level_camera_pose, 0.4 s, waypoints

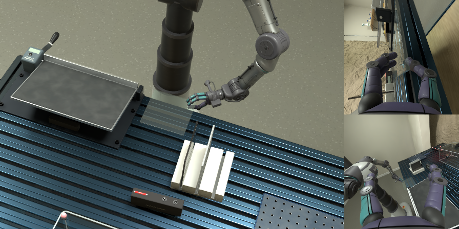R -314 1032 1304, 87 7 -48, -48 27 -83, 83, tips 0 -50 96, 8 49 97, -8 49 97. L 167 1496 1199, -94 21 -28, 20 98 6, 13, tips 0 12 95, 8 -12 96, -8 -13 96. Camera 1500, 6 79 61, 100 -7 0
R421758576587507452452527417083t500500500i500500500m500500500 L542874550406521472520598506013t500500500i500500500m500500500

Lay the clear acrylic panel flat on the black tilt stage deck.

L542874550407522471521598506008t500498501i500504501m500504500
